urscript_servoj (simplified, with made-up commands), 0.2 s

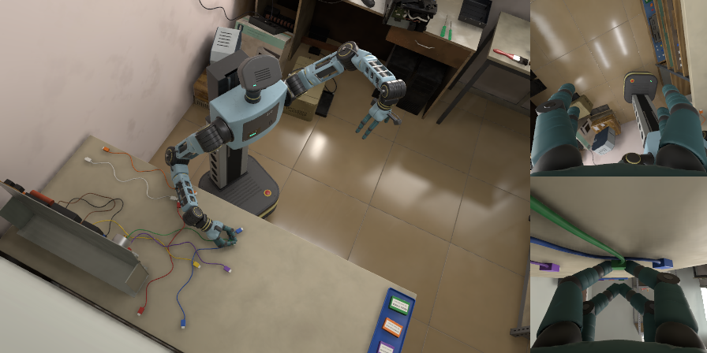R joints -35 18 34 120 76 -60 -148, 386 -358 29, 72 40 -57, -48 87 0, 11, tips 19 -14 130, 19 14 130, -19 6 130, -19 -4 130. L joints 153 40 -129 74 -50 109 -65, 455 299 460, 0 0 -100, 0 -100 0, 112, tips 19 66 131, 19 -66 131, -19 -66 131, -19 66 131. Torso joints 645. Base. Camera 812 -699 1730, -31 35 -89, 63 77 8
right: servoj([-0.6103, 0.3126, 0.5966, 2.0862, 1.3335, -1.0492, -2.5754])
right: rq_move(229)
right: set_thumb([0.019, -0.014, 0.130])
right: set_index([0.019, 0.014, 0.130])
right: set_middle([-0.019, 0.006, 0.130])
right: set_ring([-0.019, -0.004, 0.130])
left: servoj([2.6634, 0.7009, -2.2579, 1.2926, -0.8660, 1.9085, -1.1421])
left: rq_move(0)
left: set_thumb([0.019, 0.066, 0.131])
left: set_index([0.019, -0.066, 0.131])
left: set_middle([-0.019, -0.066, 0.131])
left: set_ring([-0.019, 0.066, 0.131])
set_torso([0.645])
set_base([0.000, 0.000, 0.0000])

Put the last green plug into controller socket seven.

right: servoj([-0.6253, 0.3210, 0.6259, 2.1246, 1.3432, -1.0693, -2.5441])
right: rq_move(255)
right: set_thumb([0.019, 0.004, 0.122])
right: set_index([0.019, -0.014, 0.115])
right: set_middle([-0.019, -0.021, 0.113])
right: set_ring([-0.019, 0.023, 0.113])
set_base([0.000, 0.000, -0.0001])
